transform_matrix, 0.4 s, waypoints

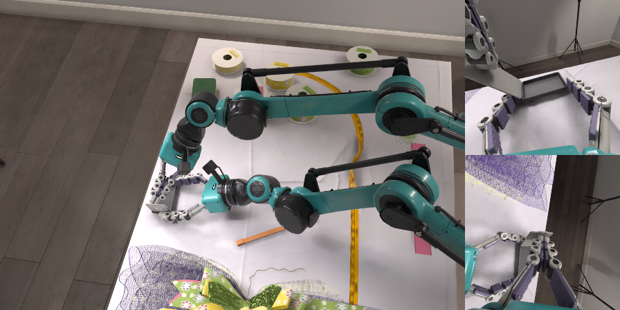R 885 -97 95, 41 33 -85, 91 -5 42, 0. L 874 -159 14, 92 -6 -38, -6 -100 2, 97. Camera 478 980 1448, 14 -67 -73, -98 -18 -2
right matrix: -0.095 0.908 0.407 0.885 0.943 -0.050 0.330 -0.097 0.320 0.415 -0.852 0.095; gripper: 0.000
left matrix: 0.379 -0.057 0.923 0.874 -0.006 -0.998 -0.060 -0.159 0.925 0.017 -0.379 0.014; gripper: 0.097

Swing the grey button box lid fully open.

right matrix: -0.096 0.909 0.405 0.885 0.942 -0.049 0.333 -0.095 0.323 0.413 -0.851 0.094
left matrix: 0.378 -0.066 0.923 0.874 -0.026 -0.998 -0.061 -0.160 0.925 -0.001 -0.379 0.014; gripper: 0.116
